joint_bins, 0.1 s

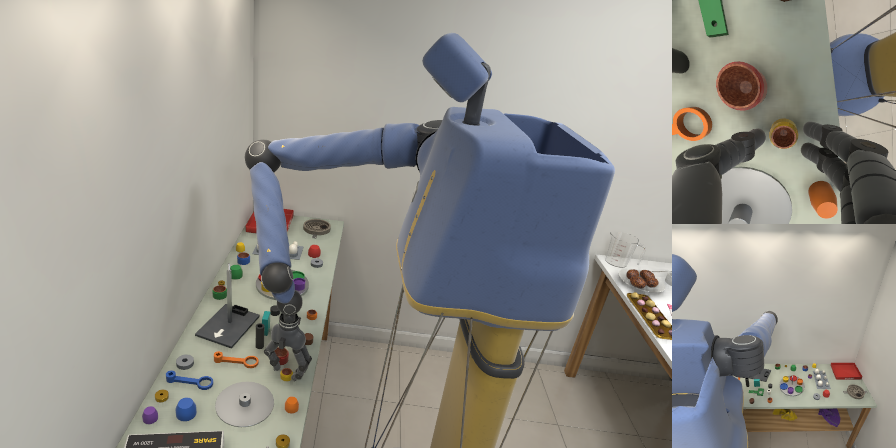R joints 80 14 -128 113 -56 -24 26, 483 -8 817, 0 -1 -100, -93 36 0, 47, tips 0 -36 177, 15 34 178, -15 34 178. Torso joints 922. Base. Camera 406 1218 1979, -3 -89 -46, -100 -1 8

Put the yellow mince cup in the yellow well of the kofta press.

128 128 128 127 128 128 127 79 128 128 128 128 128 128 128 128 128 128 128 128 128
